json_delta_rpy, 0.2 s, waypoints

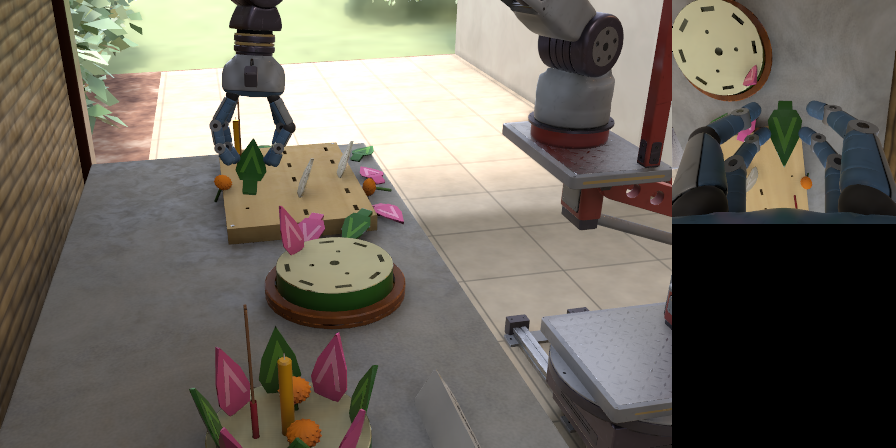R 983 328 1004, 10 16 -98, 99 -11 9, 50, tips 18 -33 147, 18 33 147, -18 26 151, -18 -25 152. Base. Camera 1038 1387 1379, -15 -89 -43, -98 18 -2

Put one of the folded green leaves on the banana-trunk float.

{"arm": {"position": {"x": -52.3, "y": 29.3, "z": -1.6}, "rotation": {"roll": -13.5, "pitch": 2.6, "yaw": 1.7}, "thumb": {"thumb_x": 0.0, "thumb_y": 0.5, "thumb_z": -0.3}, "index": {"index_x": 0.0, "index_y": -0.3, "index_z": -0.6}, "middle": {"middle_x": 0.0, "middle_y": -11.9, "middle_z": -2.4}, "ring": {"ring_x": 0.0, "ring_y": 11.9, "ring_z": -2.4}}, "base": {"forward": 0.0, "left": 0.2, "turn_left": 0.0}}
